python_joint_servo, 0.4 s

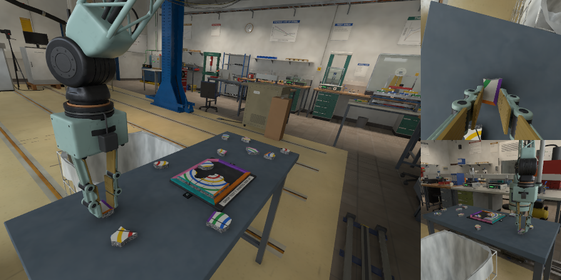R joints -26 58 80 0 42 18, 862 399 895, 0 0 -100, 14 -99 0, 30. Torso joints 223. Camera 423 563 1258, 54 -75 -37, -78 -62 9
arm.servo_j([-0.448, 1.016, 1.398, -0.003, 0.727, 0.310])
arm.gripper.move(0.030)
torso.move(0.223)

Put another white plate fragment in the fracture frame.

arm.servo_j([-0.420, 0.955, 1.472, -0.003, 0.715, 0.282])
arm.gripper.move(0.000)
